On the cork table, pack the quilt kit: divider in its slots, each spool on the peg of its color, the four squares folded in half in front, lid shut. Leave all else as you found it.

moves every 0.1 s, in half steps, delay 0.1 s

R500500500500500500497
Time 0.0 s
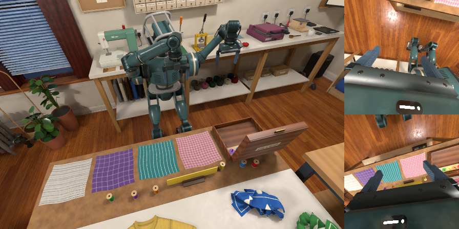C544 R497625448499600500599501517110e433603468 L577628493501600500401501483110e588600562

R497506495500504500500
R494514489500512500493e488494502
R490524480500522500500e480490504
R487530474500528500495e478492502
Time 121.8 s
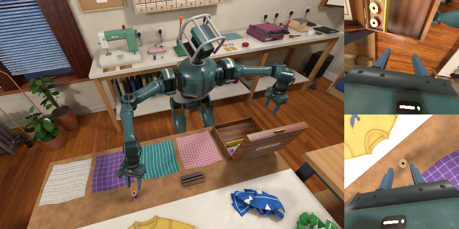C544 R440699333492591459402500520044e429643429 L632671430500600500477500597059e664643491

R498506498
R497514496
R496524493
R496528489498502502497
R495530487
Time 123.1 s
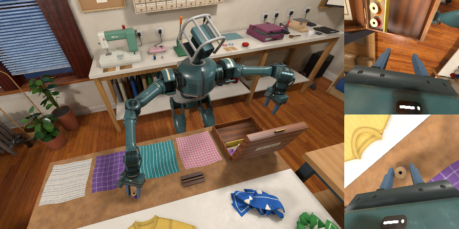C544 R437713328491591459402500521041e434649425 L632671430500600500477500597059e664643491

hold
R500500500500500500496
hold
R500500500500500500496
hold
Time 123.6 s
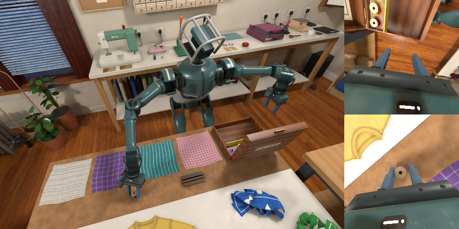C544 R437713328491590458402499521037e434649425 L632671430500600500477500597059e664643491

R500500500500500500496
hold
R500500500500500500496
hold
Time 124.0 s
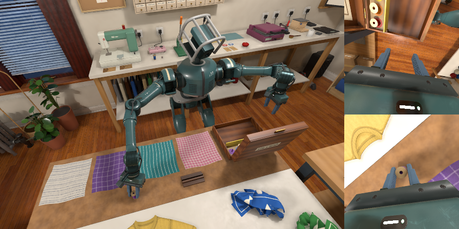C544 R437713328491590458402499521029e434649425 L632671430500600500477500597059e664643491

R500500500500500500496
hold
R500500500500500500496
hold
R500500500500500500505
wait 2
R500488500
R502476502
R503462504
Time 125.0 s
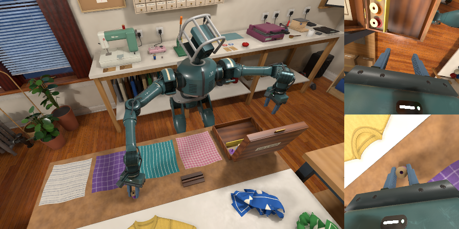C544 R437712328491590458402499521027e434649425 L632671430500600500477500597059e664643491

R505452507
R519448513500498500500e489472508
R535454520500496500500e486472513
R559468529500494500500e485476515
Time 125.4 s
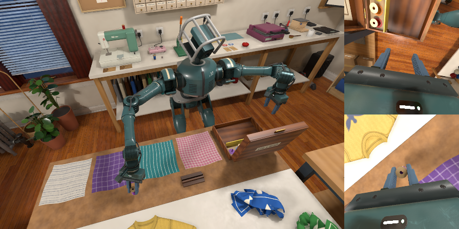C544 R439702330491590458402499520027e431644427 L632671430500600500477500597059e664643491

R579482537502492500500
R588490542502490500500
R588490542500490500500
R590490543500490498500
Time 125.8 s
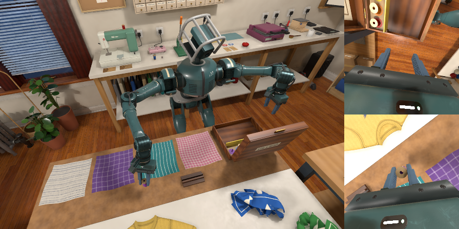C544 R455697338493591458401499514027e429640430 L632671430500600500477500597059e664643491

R590490543502490498500
R590492543502490500500e511486494
R588492542500492500500e518482488
R585490540500492500500e518486488
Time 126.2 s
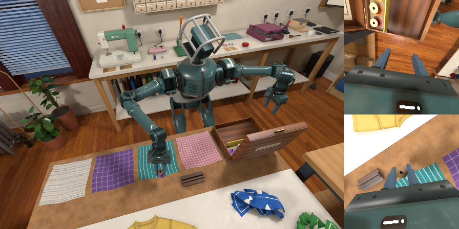C544 R474695348497591458400500507027e429638429 L632671430500600500477500597059e664643491

R588490542502490500500e525488483
R590490543502490500500e529484482
R590490543500490500500e535486479
R590492543500490500500e538484478
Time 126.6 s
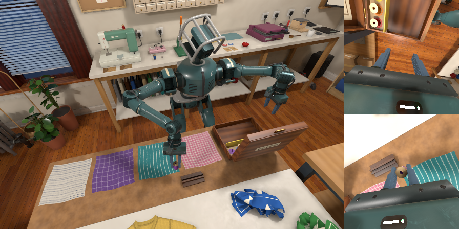C544 R494693357500591458400500500027e435635426 L632671430500600500477500597059e664643491

R590494541500490500500
R589494539500492500500
R589494537502492500500
R589496535502490500500
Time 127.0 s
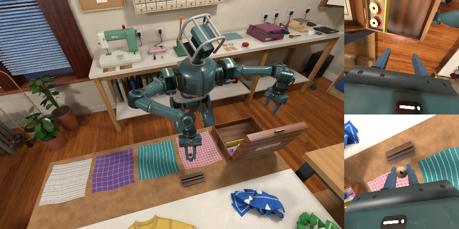C544 R513691366502590457400499493027e444632421 L632671430500600500477500597059e664643491

R588498533500492500500e561486480
R588498531500492498500e566488481
R589498529500492498500e568492482
R589500529500492500500e573492486
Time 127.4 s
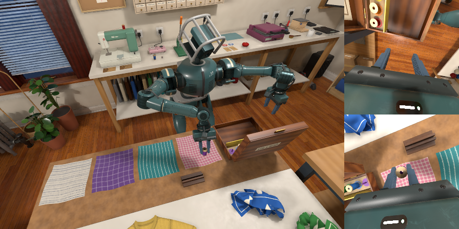C544 R533690374505591458401499487027e458629416 L632671430500600500477500597059e664643491

R589500527500492500500
R589500527500492500500
R587502528500492500500
R587502526500492498500
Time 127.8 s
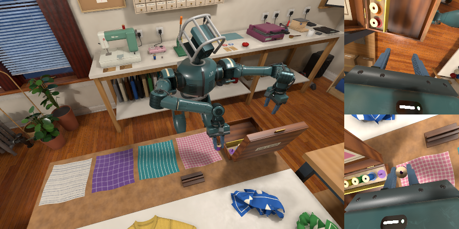C544 R552691380507591458402499481027e475628414 L632671430500600500477500597059e664643491

R580504521500494498500
R565508511
R550512504
R531518502
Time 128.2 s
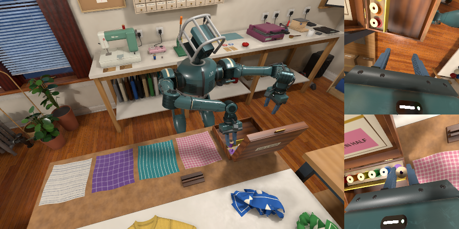C544 R569692385509591459403499477027e490630414 L632671430500600500477500597059e664643491

R514522499
R504520499
R500514500
hold
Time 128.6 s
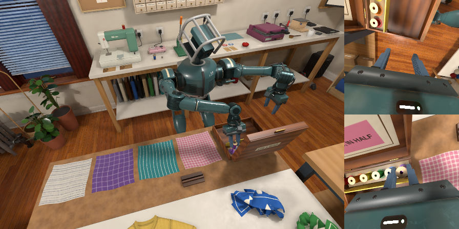C544 R574696385509591459403500477027e495633414 L632671430500600500477500597059e664643491

R498502500
hold
hold
R500502498
R500504498
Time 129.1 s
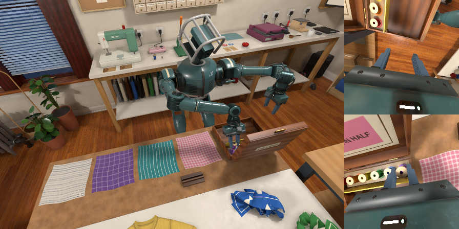C544 R574697385510591459403500477027e495633414 L632671430500600500477500597059e664643491

R502506498
R502506500
R500508500
R500510498
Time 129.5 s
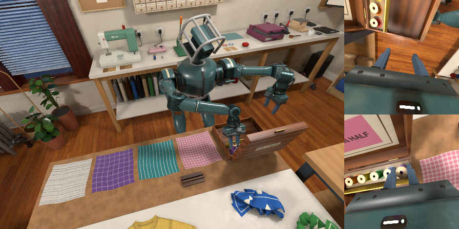C544 R574698385509591459403500477027e495634414 L632671430500600500477500597059e664643491

R500512498
R500512500
R500514502
R500516502
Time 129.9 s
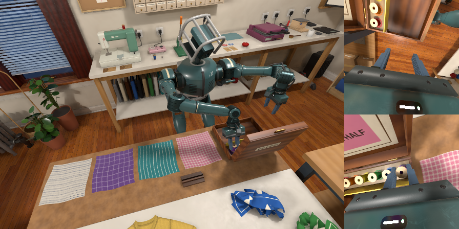C544 R574700384509591459403500477027e495635414 L632671430500600500477500597059e664643491

R500516500
R500516498
R500514500
R500512500
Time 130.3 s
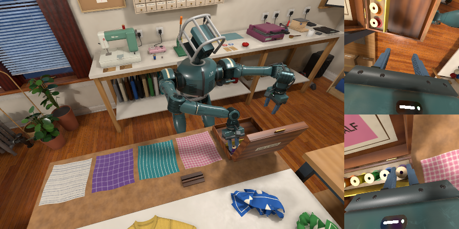C544 R574704384510591459403500477027e495637413 L632671430500600500477500597059e664643491

hold
hold
hold
R500500500500500500514
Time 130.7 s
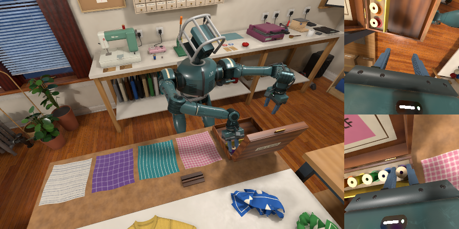C544 R574705384510591459403500477027e496638413 L632671430500600500477500597059e664643491

R500500500500500500507
hold
hold
hold
hold
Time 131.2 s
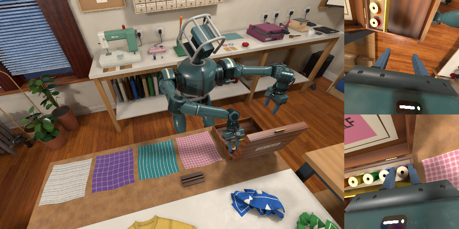C544 R574705385510591459403500477033e496638413 L632671430500600500477500597059e664643491

R495490503 L496500499
R493480507 L493502497500500500497
R492466510 L487504496e497490495
R491460514500500502500 L483506495500500498500
R483462516501494504500 L476506493
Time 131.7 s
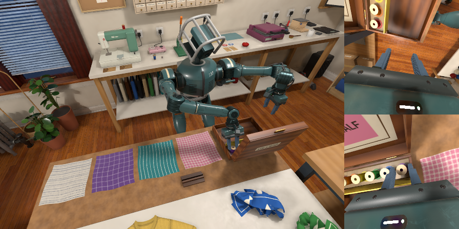C544 R573702386510591459403500477034e494635413 L630672429500600501477499597056e664642490

R472470514503486505500e470474502 L469508490
R461480510505478505500 L463510487
R453488507505472507503 L459512488500500500497
R446494507506468509500 L456512486
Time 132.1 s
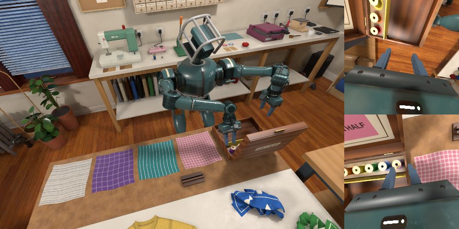C544 R567695389511592461405497468034e488630414 L624673427501600500477500597056e662642486

R446496507506468509500 L456512486
R446496507506468509500 L456512486
R446496507506468509500 L455512487
R446494505506470509500 L455512487
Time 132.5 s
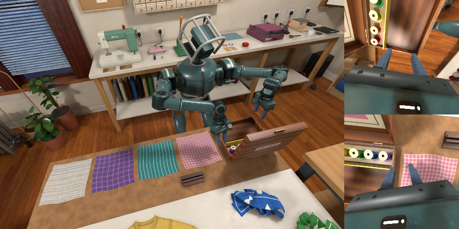C544 R555694390513594468417493445037e474630413 L614676424501600500477500597053e659642479

R444494505506470509503 L455512487500500500497
R446496507506468509500 L456512486
R446498507506468509500 L456512486
R444498505506468509500e452498514 L455512487e478494472
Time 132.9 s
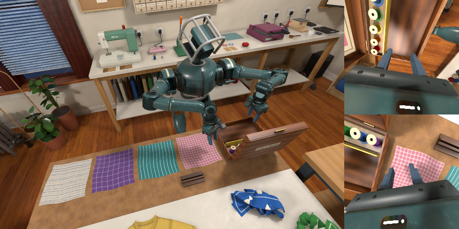C544 R543692392514596475433491427040e462630415 L605679421501600501477500597050e655642472

R446498505506470509500 L455512487
R446500507506468509500 L450512485
R448500504506468509503 L444516483498500500497
R451500502506470509500 L439516482
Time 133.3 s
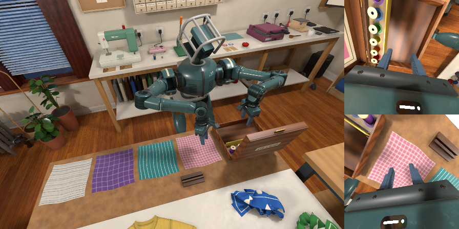C544 R531692393513598483453491412040e451631418 L594681418501600501477500597050e649642465

R454502503506468509500 L435516482
R454504503506468509500 L431518481
R454504503506468509500 L431518481
R455502501506468509500 L433518481
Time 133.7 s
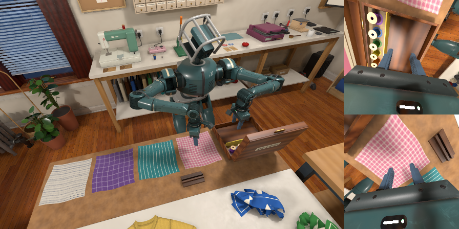C544 R521692393510599490476492403043e444633421 L580685414501600500477500597047e640643455

R455502501506468509500 L433518479e446498464
R455504501506470509500 L433516481
R453504501504470509500 L431516481500500500497
R455506501506468509500 L431518481
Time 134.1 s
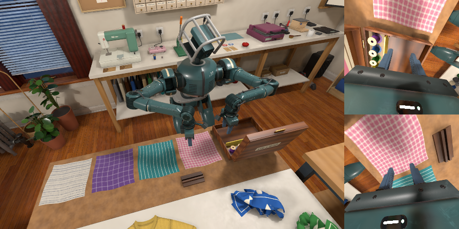C544 R511693393505600496501496400043e438635424 L565689409501600500477500597047e628643447

R459508500506470509500e487500509 L435520482
R471512500503480505500 L451524487
R482514500501490504500 L467530490
R492516500500496502500 L480528494
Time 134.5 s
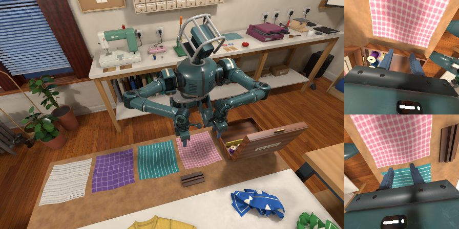C544 R502694393500600500521500402043e435635426 L552694405501600500477500597044e616645441

R498514500 L489520496
R500508500 L496510499
hold
hold
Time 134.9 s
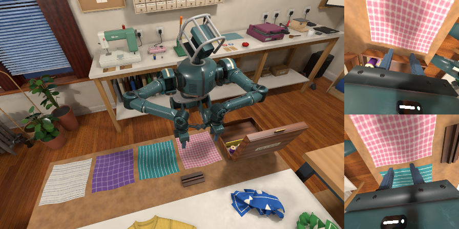C544 R501697393499600500523500403043e434637426 L549698404501600500477500597044e613647440

hold
R500510500 L500510500
R500524500 L498522500
R498538500 L498534500
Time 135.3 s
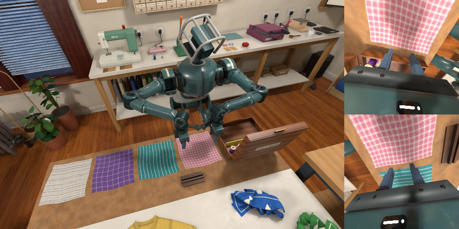C544 R501699393499600500523500403043e434637426 L549700404501600500477500597044e613648440

R498546500 L498540498
R498548500 L498546500
R498548500 L498546498
R498548500500500498500 L496546501e498516500
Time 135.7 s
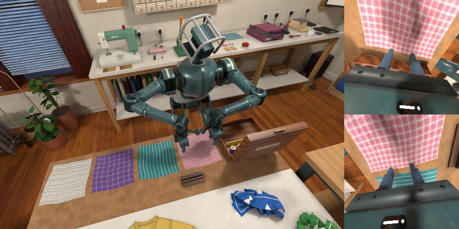C544 R501709393499600500523500403043e434641425 L548709404501600500477500597044e613653440

R498544500 L498540500
R498532500 L498528500
R500520500 L500518500
R500512500 L500512500
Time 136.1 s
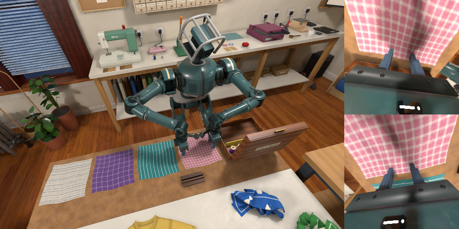C544 R500717394500600500523500403043e434645425 L548716404501600500477500597044e612656440

R500510500 L502512500
R500512500 L500510498
R500514500 L500508498
hold
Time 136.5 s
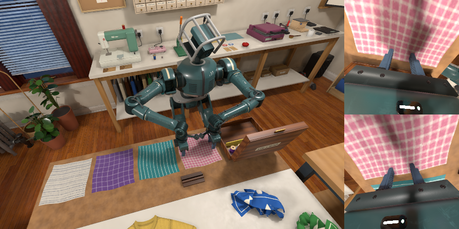C544 R500718394500600500523500403043e434645424 L548718404501600500477500597044e612657440

hold
R500510500
R500506500500500500490 L500506498500500500490
R500504500500500500490 L500506498500500500490
R500504500500500500490 L500504500500500500490
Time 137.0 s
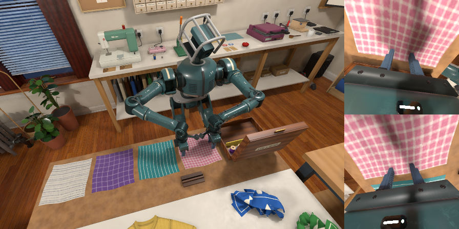C544 R501718394499600500524501403038e435645424 L548718404500600500477500597036e612657440

R500504500500502500490 L502504500500500500490
R500504500500502500490 L502506500500500500490
R500504500500500500490 L502504500500500500490
R500504500500500500490 L500504500500500500490
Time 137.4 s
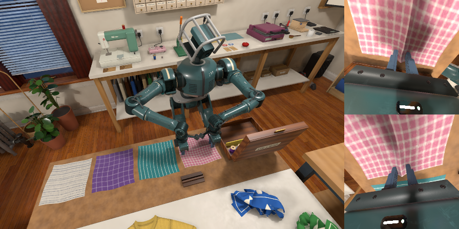C544 R501718394500600500523500403019e435645424 L548718404500600500478500597017e612657440

R500504500500500500492 L500504500500500500492
R498504500500500500493 L500504500500500500494
hold
R498504498500500500495
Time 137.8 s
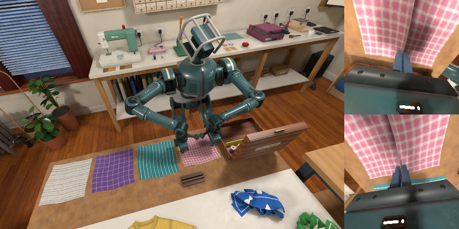C544 R501718394500600500523500403005e434645424 L548718404500600500478500597002e613657440

hold
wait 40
R500498498 L500498500
R500490498 L500490500
R500478500e500482502 L500478500
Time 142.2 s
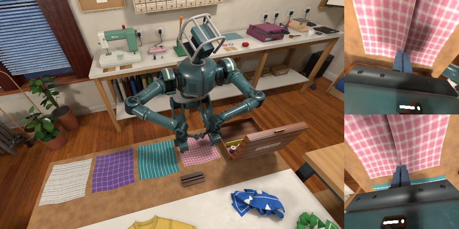C544 R501718394500600500523500403002e434645424 L548718404500600500478500597002e613657440

R500468502e497478505 L500470500
R500466502 L500466500
R500466500 L500464500
R500462500 L500462500
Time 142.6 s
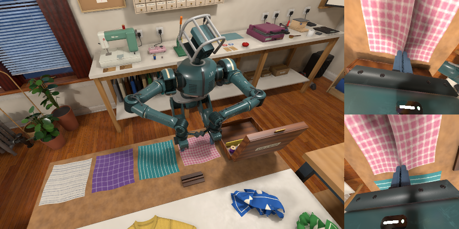C544 R501712394500600500523500403002e434642425 L548712404500600500478500597002e613655440

R500458500 L500458500
R500454500 L498454500
R500454500 L498454500e498470500
R500452500 L500452500
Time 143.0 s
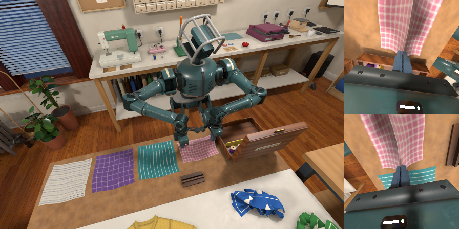C544 R501703394500600500523500403002e433639426 L547703404500600500478500597002e613650440

R500450500 L500452500
R500452500 L500452500
R500454502 L500452500
R500452500 L498452500
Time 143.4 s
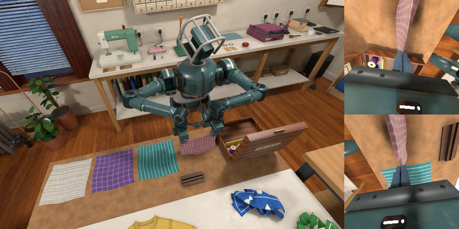C544 R501692394500600500523500403002e433635427 L547692404500600500477500597002e612644440

R500454500 L498454500
R502462500e501480504 L500462500
R502474502 L500474500
R500488500 L500488500
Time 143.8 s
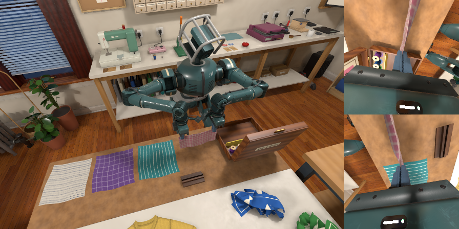C544 R501682394500600500523500403002e434631428 L547682404500600500477500597002e611639440

hold
hold
R500500500
L500500500
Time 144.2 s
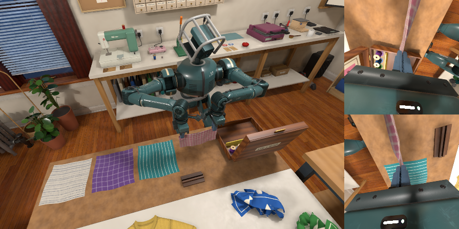C544 R501681394500600500523500403002e434631428 L547681404500600500477500597002e611639440

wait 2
R500500502 L500500502
R504496509 L506496509
R510490520 L512490520
R519486533500498500500 L521486533
R525484544 L527484544502500498500e536482515
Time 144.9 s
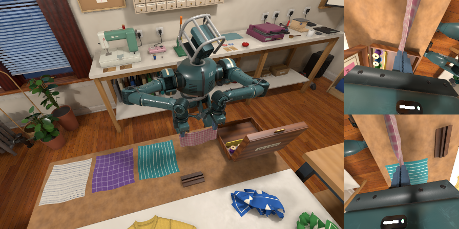C544 R502680396500600500523500403002e434630428 L548680406500600500477500597002e613638441

R531486551 L532486549e543470522
R536490556 L537490554e550472527
R540496557 L542494557e553484528
R544498557 L544498557
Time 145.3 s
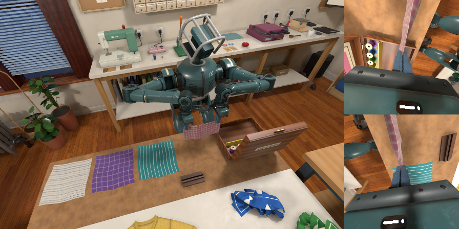C544 R508677407499600500524500403002e436627427 L555677417501600500477500597002e622633446

R546500558 L546498558
R547500560 L548498558
R547500560 L546500556
R548502558e545472489 L548502556
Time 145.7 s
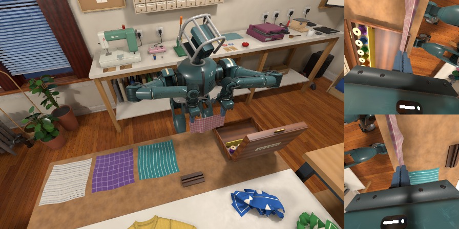C544 R518677420499600500523500403002e443624424 L565676430501600500477500597002e635633453

R549502553e551474488 L551502553
R555502550e556480485 L555502550500500500500
R560506545e566482485 L560504543
R563508538 L562506537
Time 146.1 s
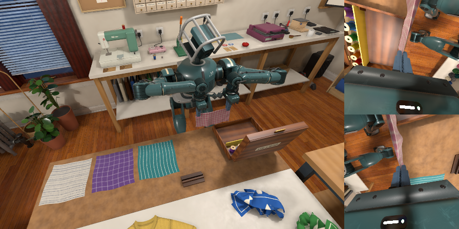C544 R529677432499600500523500403002e455618422 L576677442501600500477500597002e646635463

R565508532 L567506531
R567508527 L569508527
R570510523 L572510522
R571512520 L573510520
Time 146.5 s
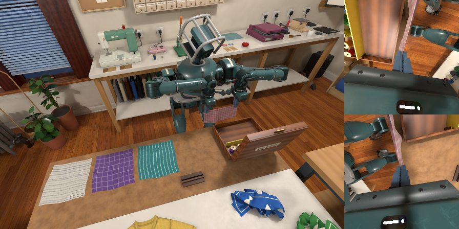C544 R543679439499600500523500403002e471615419 L590678449501600500477500597002e657639477

R571512518 L571510518e535512583
R567512517 L569512517e526510578
R551518512 L553518512e518518560
R531524504 L534524506
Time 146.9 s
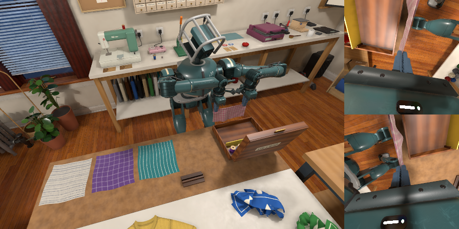C544 R559681444499600500523500403002e489615419 L606680454500600500478500597002e665643495

R517526495 L520526496502500498500
R514524487 L514524487
R509518476 L511518475
R507510466 L510510467
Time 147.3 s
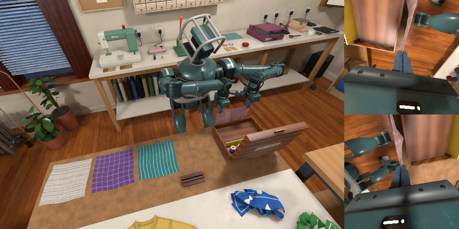C544 R564687443499600500523500403002e494618419 L611686453501600501478500597002e667646500

R506508460 L509506464
R508506460 L509506462
R509506462 L509506462
R507506464 L507506464
